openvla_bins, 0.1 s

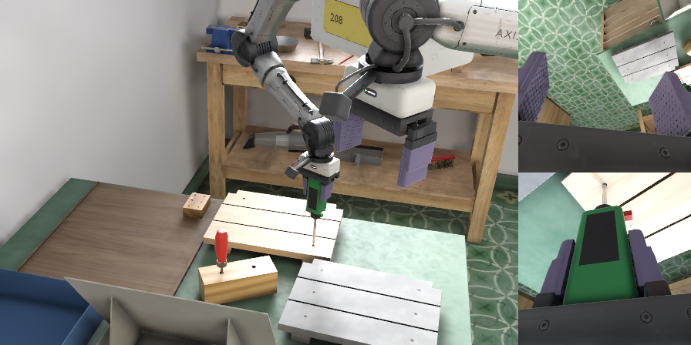R 153 50 1669, -2 87 50, -79 -32 53, 42. L 143 -21 756, -2 87 50, -60 -41 69, 94. Base. Camera 1088, 2 -87 -50

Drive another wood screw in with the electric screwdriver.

128 128 128 128 128 128 87 128 128 128 128 128 128 255 128 128 128
